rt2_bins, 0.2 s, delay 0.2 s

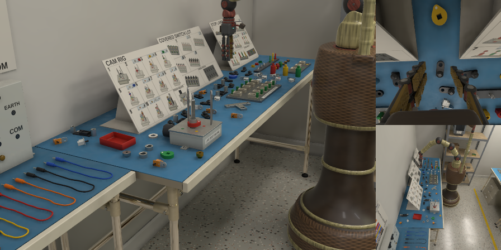R 692 -145 103, -1 1 -100, -5 -100 0, 52. Base. Camera -170 2114 615, 42 -84 -35, -90 -44 -2

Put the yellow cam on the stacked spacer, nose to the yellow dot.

0 153 126 116 128 126 126 154 128 128 128
